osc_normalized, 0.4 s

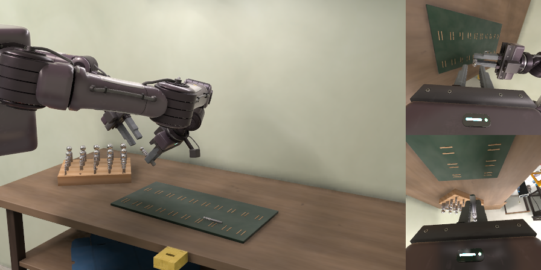R 522 50 142, -25 65 -72, -93 -38 -2, 11. L 501 111 193, 23 -64 -73, 25 -69 68, 27. Base. Camera -215 -1150 586, 60 76 -25, 79 -61 2

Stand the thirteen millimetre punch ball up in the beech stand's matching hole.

[-0.003, 0.027, 0.016, 0.012, 0.027, -0.055, 1.00, 0.006, -0.036, -0.026, -0.033, -0.013, 0.000, 0.52, 0.000, 0.000, 0.000]
